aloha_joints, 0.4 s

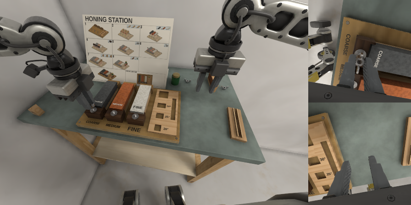R joints 97 52 -83 115 -81 99 -102, 390 -201 132, 0 0 -100, -26 -97 0, 32. L joints 116 49 -114 116 -77 79 -43, 391 194 91, 0 0 -100, 97 -25 0, 15. Torso joints 392. Base. Head -5 48. Camera 118 -7 383, 66 -6 -75, -9 -100 0
[2.026, 0.858, -1.996, 2.026, -1.336, 1.381, -0.744, 0.13, 1.691, 0.914, -1.454, 2.003, -1.413, 1.734, -1.772, 0.29, 0.392, 0.000, 0.000, 0.000, -0.087, 0.843]

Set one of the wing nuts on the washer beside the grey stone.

[2.014, 0.864, -1.999, 2.027, -1.346, 1.367, -0.747, 0.00, 1.691, 0.914, -1.454, 2.003, -1.413, 1.734, -1.772, 0.29, 0.392, 0.000, 0.000, 0.000, -0.087, 0.843]
